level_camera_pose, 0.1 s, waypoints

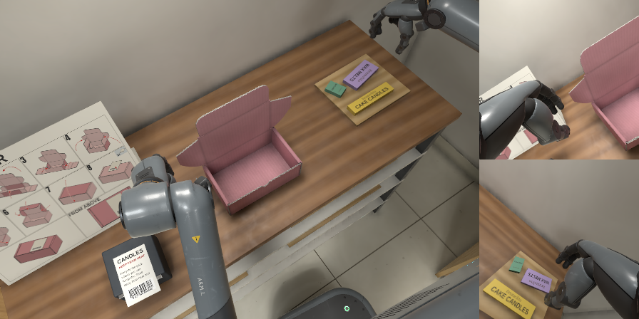R 333 667 696, 0 100 1, -58 -1 82, 62, tips 17 7 124, 27 86 125, 6 86 125, -13 40 67. L -195 659 304, 9 99 14, 51 7 -86, 33, tips 17 -22 123, 26 -71 124, 6 -72 124, -13 -40 67. Base. Camera 858, -7 88 48, 100 7 0
R583667424500600501442499582062t500500500i500500500m500500500r500500500 L451665326509599514551507414033t500500500i500500500m500500500r500500500 B500500500

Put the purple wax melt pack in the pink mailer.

R583672427499600501442499581066t500497500i500503500m500503500 L451665326508599513550507414032
